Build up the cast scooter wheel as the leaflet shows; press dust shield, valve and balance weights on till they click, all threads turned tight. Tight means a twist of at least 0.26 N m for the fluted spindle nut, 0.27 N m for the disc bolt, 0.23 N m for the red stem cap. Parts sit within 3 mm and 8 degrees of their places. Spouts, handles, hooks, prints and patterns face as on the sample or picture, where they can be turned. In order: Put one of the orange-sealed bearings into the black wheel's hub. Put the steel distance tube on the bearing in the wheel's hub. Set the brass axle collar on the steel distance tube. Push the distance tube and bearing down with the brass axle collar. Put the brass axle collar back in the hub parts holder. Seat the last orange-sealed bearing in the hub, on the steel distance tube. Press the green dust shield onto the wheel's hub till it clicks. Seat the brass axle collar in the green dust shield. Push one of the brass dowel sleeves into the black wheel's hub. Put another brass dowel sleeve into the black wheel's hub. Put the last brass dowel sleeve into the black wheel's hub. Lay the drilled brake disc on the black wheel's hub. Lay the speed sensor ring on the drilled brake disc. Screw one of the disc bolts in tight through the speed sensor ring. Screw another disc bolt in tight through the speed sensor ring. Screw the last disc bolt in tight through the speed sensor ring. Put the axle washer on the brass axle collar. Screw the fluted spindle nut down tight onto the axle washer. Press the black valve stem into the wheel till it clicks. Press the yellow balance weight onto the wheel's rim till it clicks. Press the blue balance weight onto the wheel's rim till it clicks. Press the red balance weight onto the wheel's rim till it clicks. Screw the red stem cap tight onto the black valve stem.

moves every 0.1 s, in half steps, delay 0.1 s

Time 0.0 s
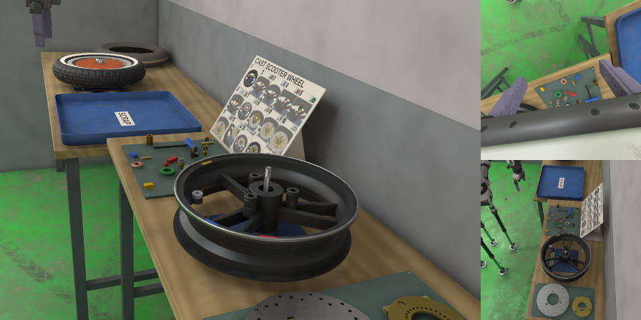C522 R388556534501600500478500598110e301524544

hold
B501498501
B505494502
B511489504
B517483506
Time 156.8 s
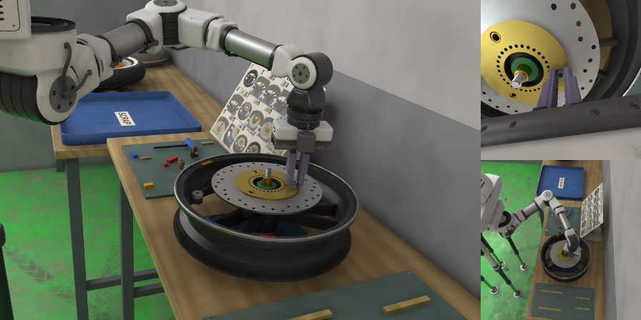C522 R538605461501600500599499511010e463536513

hold
R500500500500544500500
R500500500500590500500
R500500500500606500500e503524503
R500500500500606500500
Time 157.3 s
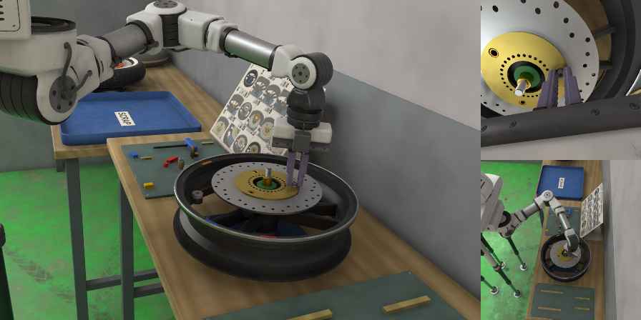C522 R538605461501600500595500469010e463539513

R500500500500606500500
R500500500500606500500
R500500500500606500500
R499500502500606500500
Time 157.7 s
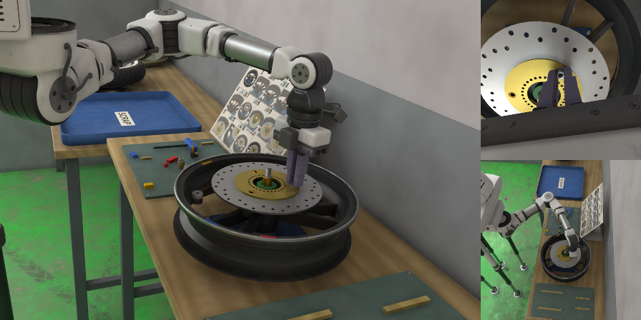C522 R537605462500600500544500410010e463543514

R499500502500606500500
R500500500500606500500
R500500500500606500500
R500500500500606500500
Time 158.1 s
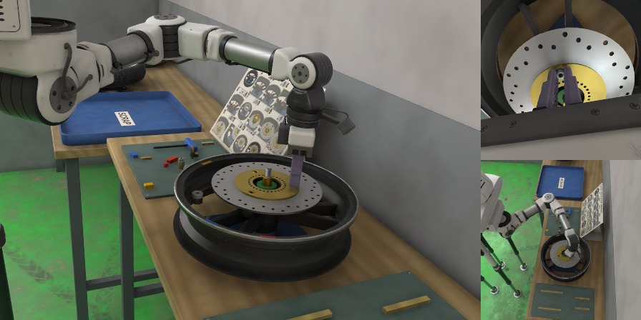C522 R537605462500600500466500406010e463545514

R499500502500606500500
R499500502500606500500
R500500500500606500500
R500500500500608500500
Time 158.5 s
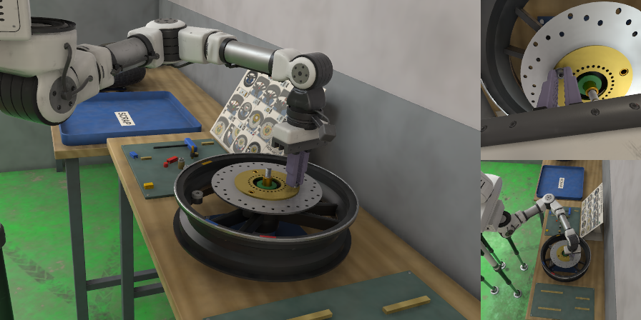C522 R537605462500600500409500459010e464547515

R502500501500608500500
R502500501500606500500
R502500501500606500500
R502500501500606500500
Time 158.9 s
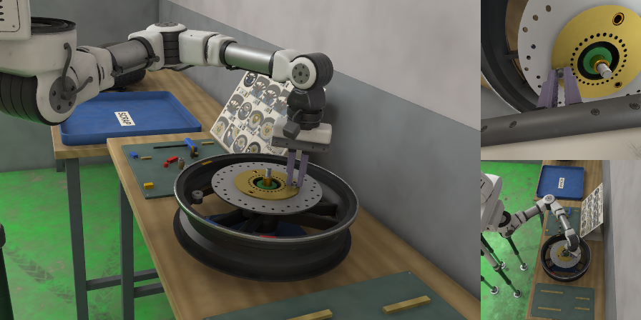C522 R538605462500600500407500537010e464549515

R502500501501606498500
R502500501501606498500e499516502
R502500501500606500500
R502500501500606500500
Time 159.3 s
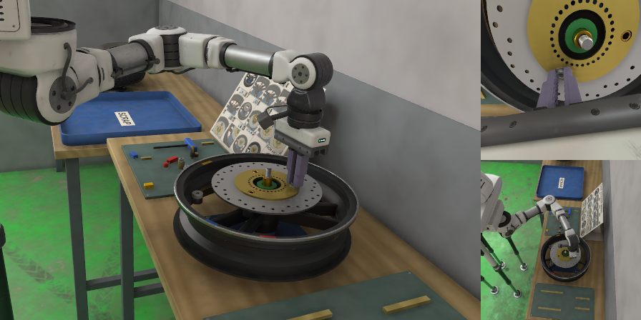C522 R538605462500600500462500593010e464552515

R502500501500606500500
R500500500500600500510
R500500500500564500500
R502500501500526500500
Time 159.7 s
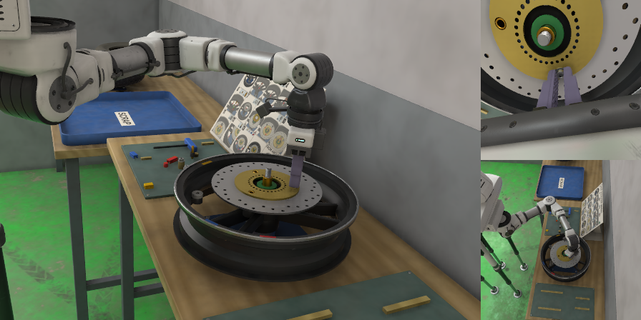C522 R538605462500600500535500594010e464552515

R502500501500504500500
R502500501500488500500
R500502500500450500500
R500500500500414500500
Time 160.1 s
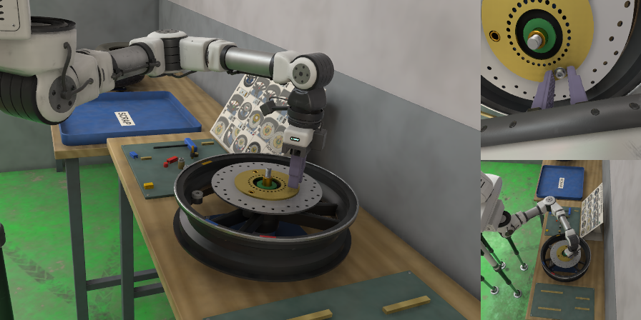C522 R538605462500600500532500595020e464552515

R498500499500398500500
R500500500500394500500
R499500502500394500500e497498501
R500500500500394500500
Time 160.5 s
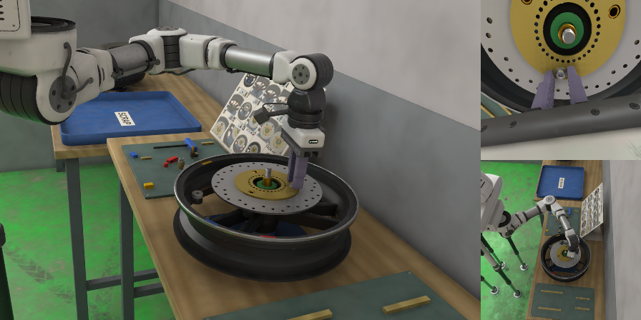C522 R538605462500600500458500591020e464551515

R500500500500394500500
R500500500500394500500
R498500499500394500500
R498500499500394500500e497496501
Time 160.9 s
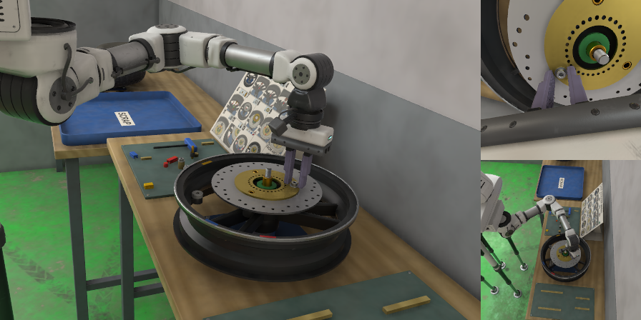C522 R538605462500600500405500533020e464549514

R500500500500394500500
R500500500500396500500
R500500500500396500500
R500500500501394498500e497496501
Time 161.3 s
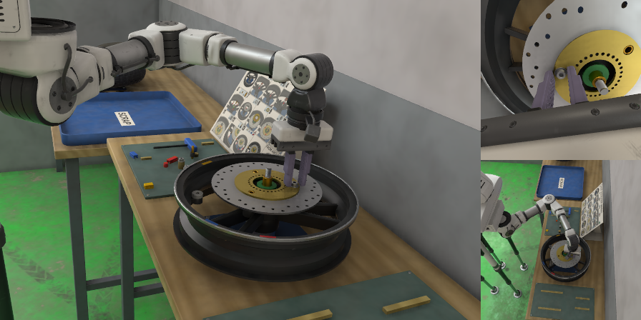C522 R538605462500600500410500456020e464547514

R500500500501394498500
R498500499500394500500
R498500499500394500500
R500500500500394500500
